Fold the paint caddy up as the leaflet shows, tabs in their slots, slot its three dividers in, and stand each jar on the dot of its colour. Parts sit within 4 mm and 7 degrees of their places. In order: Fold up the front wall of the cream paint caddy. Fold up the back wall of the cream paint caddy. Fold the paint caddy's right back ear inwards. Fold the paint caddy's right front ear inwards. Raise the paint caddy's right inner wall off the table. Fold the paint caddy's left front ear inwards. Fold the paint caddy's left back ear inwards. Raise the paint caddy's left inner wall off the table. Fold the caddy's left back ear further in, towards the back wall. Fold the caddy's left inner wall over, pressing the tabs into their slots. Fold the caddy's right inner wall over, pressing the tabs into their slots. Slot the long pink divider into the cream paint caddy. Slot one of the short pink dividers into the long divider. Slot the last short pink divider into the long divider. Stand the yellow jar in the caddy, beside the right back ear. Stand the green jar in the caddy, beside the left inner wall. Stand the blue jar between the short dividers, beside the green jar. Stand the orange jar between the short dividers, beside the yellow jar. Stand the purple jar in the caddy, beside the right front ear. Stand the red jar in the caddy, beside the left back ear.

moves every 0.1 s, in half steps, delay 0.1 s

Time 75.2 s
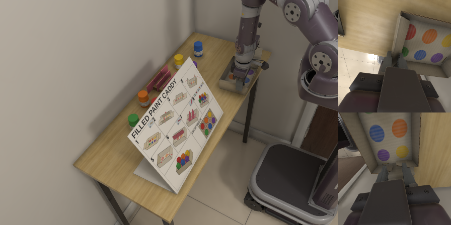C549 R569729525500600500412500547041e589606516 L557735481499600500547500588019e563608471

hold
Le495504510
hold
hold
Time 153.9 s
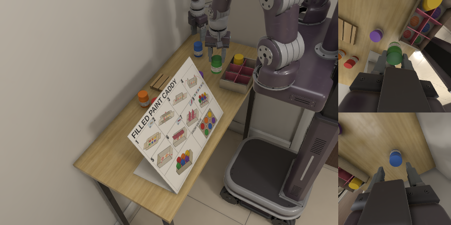C549 R515712556500600500447500585062e555602535 L537701490499600500597501477042e552581463

L605522491
L589518492
L568514493
L539506494
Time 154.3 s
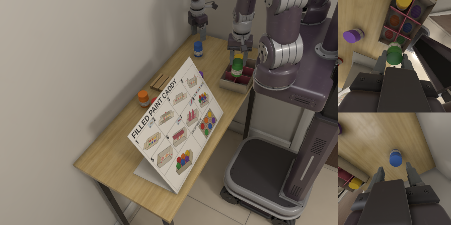C549 R515712556500600500447500585062e555602535 L555705489499600500597501477042e560582466

R499498498
hold
hold
hold
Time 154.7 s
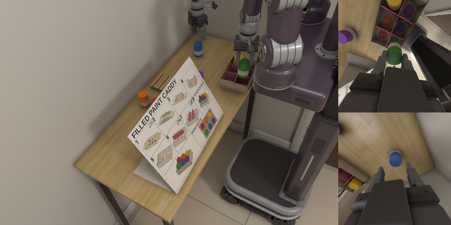C549 R515712556500600500447500585062e555603535 L559706488500600500597500477042e563582467

hold
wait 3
R500498496 L500500496
hold
hold
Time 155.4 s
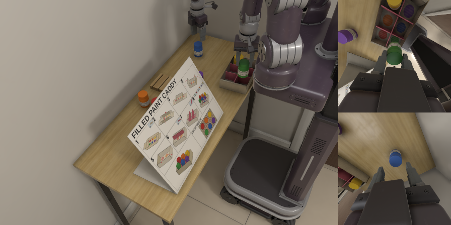C549 R515712556500600500447500585062e555603535 L559707488500600500597500477042e563582467

hold
L500520500
L501544502
R500500500 L501558502502498499500
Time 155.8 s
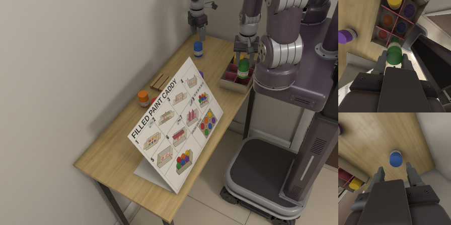C549 R515712556500600500447500585062e555603534 L559710488500600499597500477042e562587470

L502560499
L501556497
R501500497 L501546497501500502500
R499514498e500504500 L501528497e499530510
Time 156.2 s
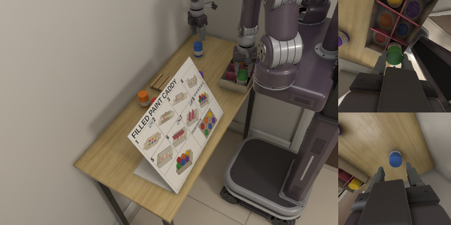C549 R514713556500600500447500585062e554603535 L559722488500600500597500478042e561595476

R496530500 L502514499e500516500
R494542501 L500504500
R496546500 L499502498
R500542500 L501502497
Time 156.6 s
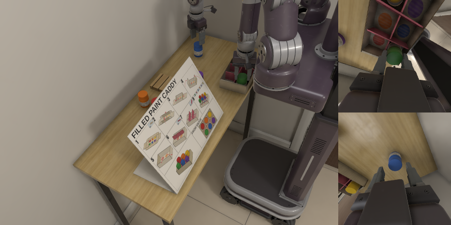C549 R514719556500600500447500585062e553608535 L559726488500600500597500478042e561600477

R502534499 L503504498
R502518499
hold
L501502497
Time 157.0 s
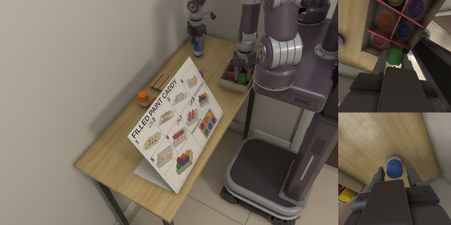C549 R513726556500600500447500585062e551614536 L559727488500600500597500478042e561600477

R501498497500500500460 L501502497500500500510
R501498497500500500460 L501502497500500500509
R501498497500500500460
R502498499500500500490
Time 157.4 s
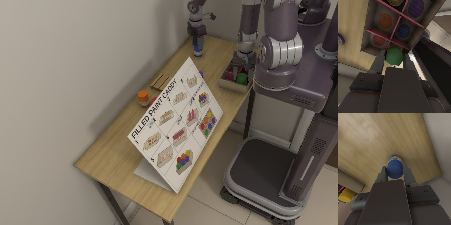C549 R513727556500600500447500585043e551614536 L559727488500600500597500478051e561601477

R502492499500500500490 L502494499
R502470499500500500490e498496501 L499472498e499474498
R501440497 L489450502500498500500
R501412497 L457456515500494500500
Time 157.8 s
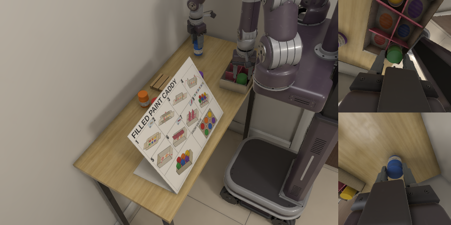C549 R513723557500600500447500585043e551613536 L559723488500600500597500478051e561598477

R505400492 L424472529500490500500
R525420472 L404486539500488500500
R550450448 L398492540500488500503
R568476432 L397494539501488502500
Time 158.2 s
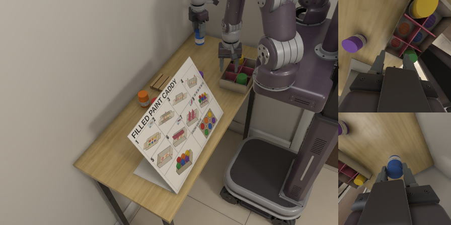C549 R519704551499600500447499585043e559594531 L539718496501600500599499486055e548594475

R577490423 L398494538499486503500
R579498422 L400494539499486503500
R579500422 L397494539501486502500
R579500422 L394492531501486502500
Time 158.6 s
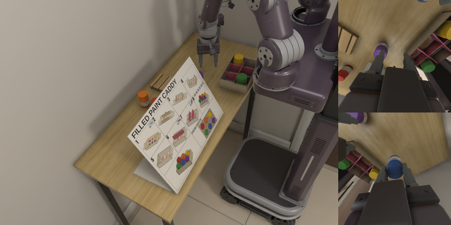C549 R533704537499600500447499585043e563586525 L520717504501600500600499495054e539597475

R578500421 L392492520501486502503
R580500420 L392494501501486502500
R578498421 L396494480501486502503
R579498422 L401494458499486503500
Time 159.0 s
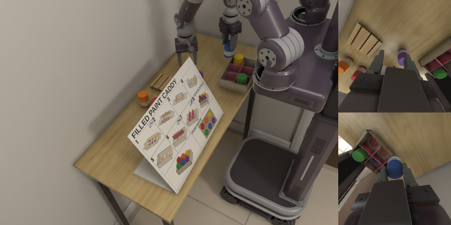C549 R551704518499600500447499585043e569580513 L494716506501600500600499506059e524604472

R578500425 L405494442499486503500
R564500436 L409494434501486502500
R549498453 L413494432501488502500
R526498474 L414494431499488503500
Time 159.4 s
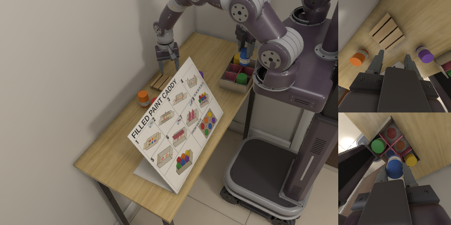C549 R564705505500600500447500585043e570578505 L477715494501600500599499515059e516606466

Re532504494 L414494431499486503503
Re527504502 L414496431499486503500
Re526502500 L415494433499488503500
Re526502500 L431494442498490501500
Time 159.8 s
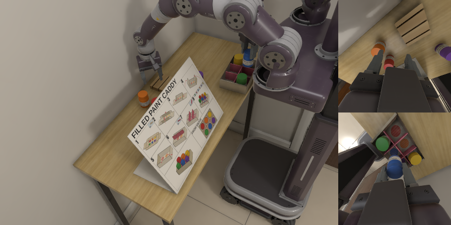C549 R566705503500600500447500585043e572578503 L458714480500600500597500525062e506610456

Re526502500 L448494455498492501500
Re526502500 L472496475
Re526502500 L492498491501498502500
Re526502500
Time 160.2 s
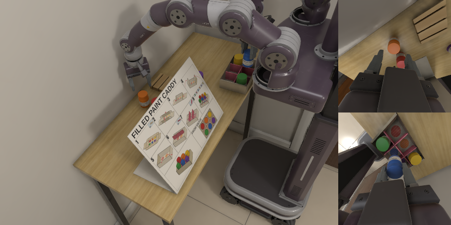C549 R566705503500600500447500585043e572578503 L449714472500600500596500529062e501614451

Re526502500 L503498501
Re526502500
Re526502500
Re526502500
Re526502500
Re526502500
Re526502500
Re526502500
Re526502500
R503498501 L504498502
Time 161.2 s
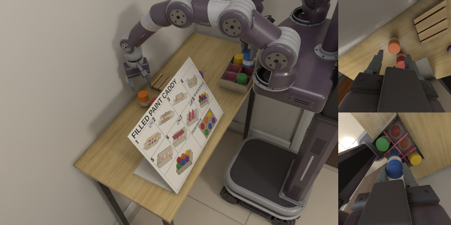C549 R566705503500600500447500585043e572578503 L449714472500600500596500529062e501614450

Re529502501 L504496502
Re529502501
Re529502501
Re529502501
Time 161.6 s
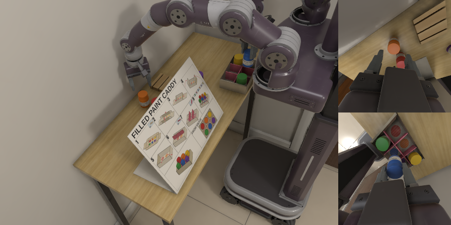C549 R566705503500600500447500585043e572578503 L449714472500600500596500529062e501614451

Re529502501
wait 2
R504520500
R503544498
R502558499
R502562499
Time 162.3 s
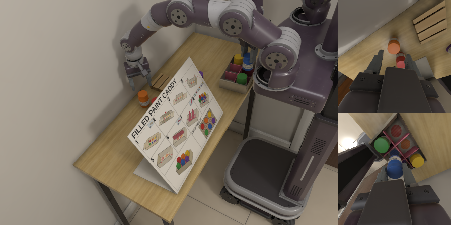C549 R566711503500600500447500585043e567583503 L449714472500600500596500529062e501614451

R504558500501498502500
R504548500 L503500501
R503530501 L502514499
R503514501 L499532498
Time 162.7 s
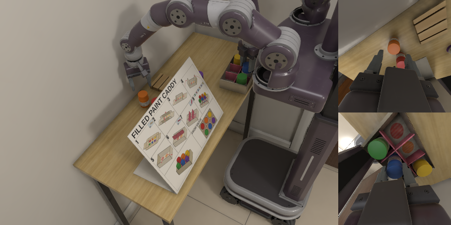C549 R566724503500600500446500584043e558597502 L449714472500600500596500529062e501614451

L499544498
R502502499 L500546500498500501500
R503502501 L502542499
R503504501 L502534499
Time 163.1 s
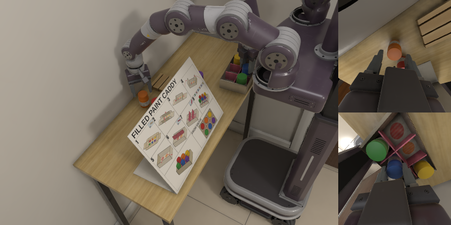C549 R566725503500600500446500584043e557599502 L448724472500600500596500529062e499621451

L503518501
L503504501
hold
R503498501500500500510 L502496499500500500460
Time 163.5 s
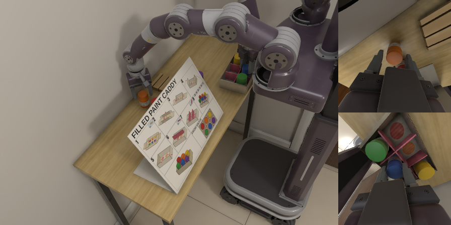C549 R566726503500600500446500584043e556600503 L448728472500600500596500529062e498625452

R503498501500500500508 L503496501500500500460
L503498501500500500460
L503498501500500500490
R502496499 L502494499500500500490
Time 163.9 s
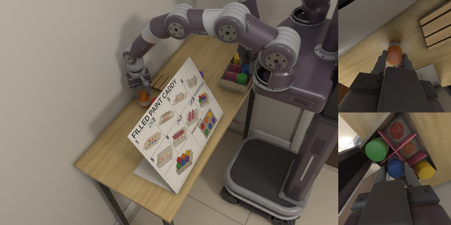C549 R566726503500600500446500584051e556600503 L448728472500600500596500529042e498625452

R503476501 L503470501500500500490
R503454508500502500500 L503440501
R501450535500506500503 L504410500
R501456566500512500505 L511398503
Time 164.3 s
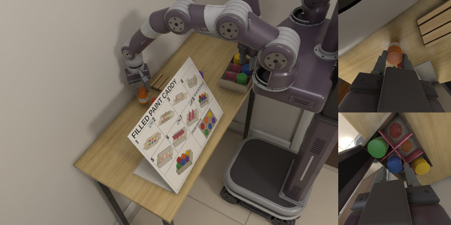C549 R566720504500600500447500585051e559595503 L448720472500600500596500529042e499620451

R499466585500514500500 L538414516
R497476594500516500500 L571442527
R497478596500516500500 L593466532
R498476595500516500505e532482570 L603480532e528470511
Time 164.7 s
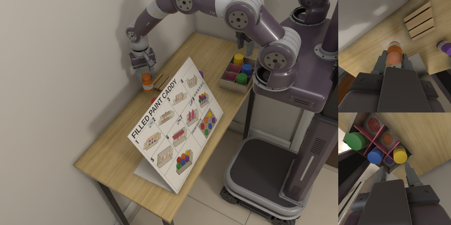C549 R565712526500600499458501591056e570586524 L461703477499600500596501529042e509600452

R497476594503516501500e539484558 L607486535e555458520
R495478590501516502500e544490543 L607488535e553456524
R495480579500512500500e541494531 L607490535
R498484560500510500500 L605488536
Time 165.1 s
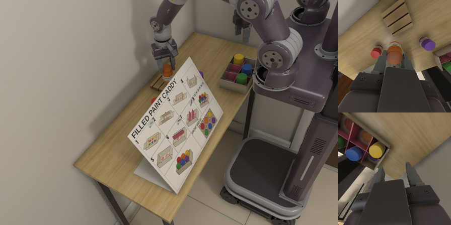C549 R565708543499600499467500594061e576583533 L481701483499600500596501529042e518593456

R501492532 L604492534
L606496533
L606502533
L607506535
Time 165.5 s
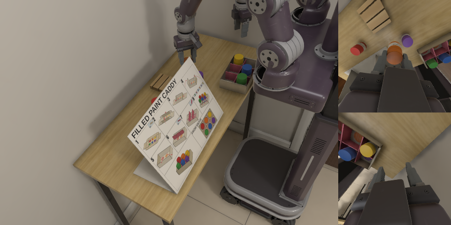C549 R565707549500600499470501595061e579583536 L503700491499600499596501529042e531587460

L605508536
L605510536
L604512534
L604512534
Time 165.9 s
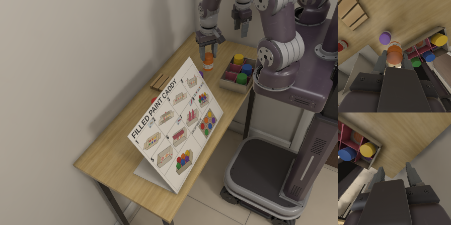C549 R565707549500600500470500595061e579583536 L525702499499600499596501529042e542585466

L606512533
L601512534
L586510529501500497500
L567506520
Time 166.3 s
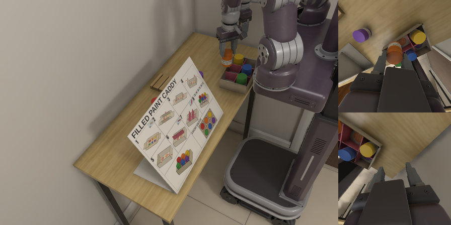C549 R565707549500600500470500595061e579583536 L546705507499600499596501529042e555587472

L537502510
L512500504
hold
L501498497
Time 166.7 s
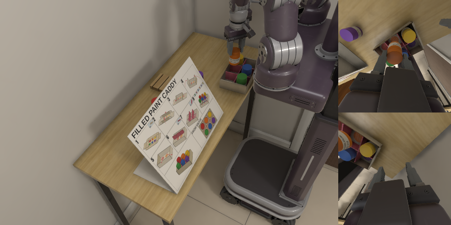C549 R565707549500600500470500595061e579583536 L553706509500600499596500529042e559588475

hold
hold
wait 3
R498498497 L500498496
R497498495
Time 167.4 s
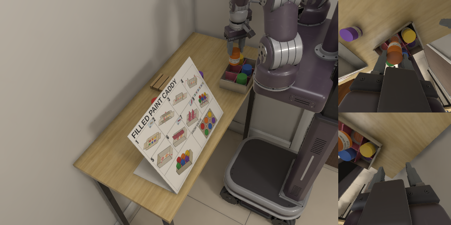C549 R565707549500600500470500595061e579583536 L553706509500600499596500529042e559588475

hold
hold
hold
L499522498
L499546498
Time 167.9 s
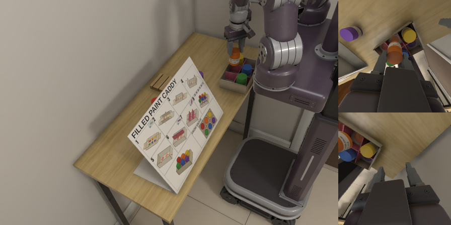C549 R564707549500600500470500595061e579583536 L553706509500600499596500529042e559588475

L501558497503500501500
L501560497
L501558497
L501548497
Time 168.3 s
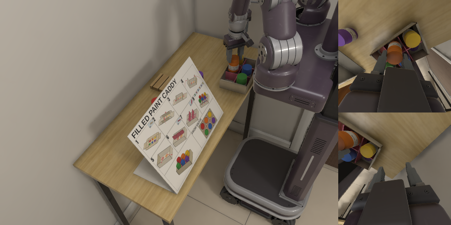C549 R564707549500600500470500595061e579583536 L553720509500600500596500529042e558600482

L501530497
L501514497
L501506497
L501502497
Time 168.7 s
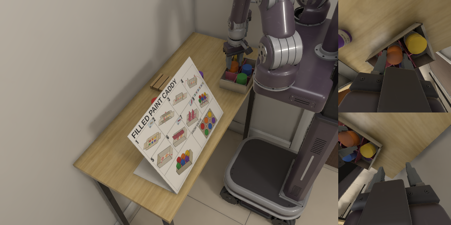C549 R564707549500600500470500595061e579583536 L553726509500600500596500529042e558603484

L501502497
L501504497500500500510
L501504497500500500509
hold
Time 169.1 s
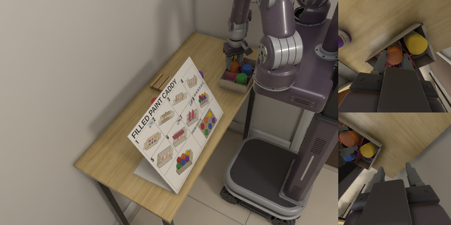C549 R564707549500600500470500595061e579583536 L553727509500600500596500529053e558604484

hold
L501494497
L501474497
L492452498
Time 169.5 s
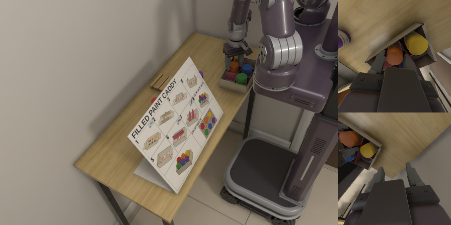C549 R564707549500600500470500595061e579583536 L553727509500600500596500529051e558604484

L460454499500502500500
L424470503500504500500
L404484505500506500500
R497498495 L400492506500508500503
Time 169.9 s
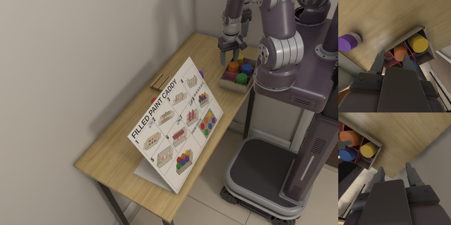C549 R565707549500600500470500595061e579583536 L544719509500600501596500528051e552598480

R482500478502498499500 L397494505498508501500
R460502459502494499500 L397494505499506503500
R440504441500490500500 L398494503501506502500
R428506430501490502500 L397494501501506502500
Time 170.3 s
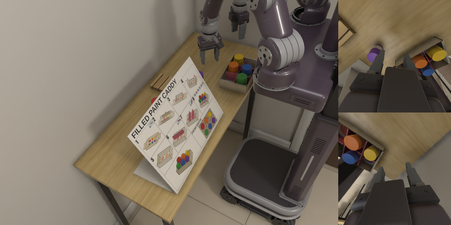C549 R560707545500600500468500595061e575583533 L522718511501600500597499523054e539600478

R422508424501490502500 L396496496501506502500
R421508422498488501500 L399496485499508503503
R421508422498488501500 L406494467499508503500
R422508424498488501500 L416492449501508502500
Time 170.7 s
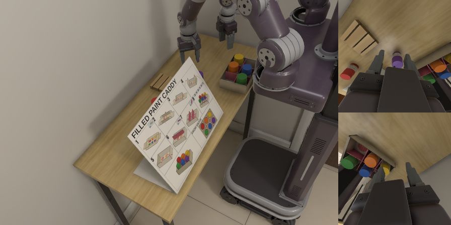C549 R543709529500600501461499592061e565587520 L500717510501600500598499518057e527605475

R422506424498490501500 L426494431501508502500
R423506423498490501500 L439496418499506503500
R422508424498488501500 L448496412499506503500
R423508426499488503500 L451494410498506501503
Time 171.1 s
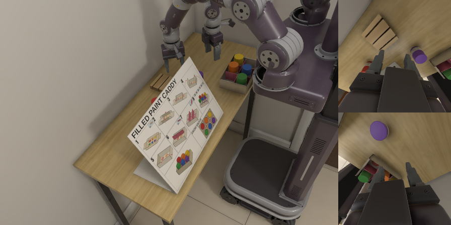C549 R526711513501600501453500588061e557592509 L484716496500600501599499512057e518604466

R435506437499492503500 L452494408498506501500
R451504453498494501500 L453494409498506501500
R474502474498496501500 L454496411498506501500
L455496413498506501500
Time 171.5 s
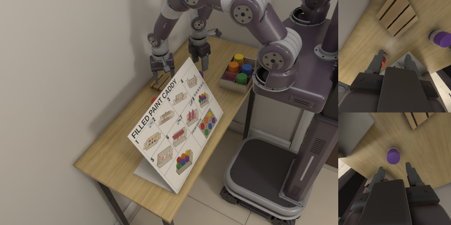C549 R512713500501600501448500585061e552599500 L473715477500600501600500508060e511602455

L463496426498506501500
L473496446498504501500
L486496471
hold
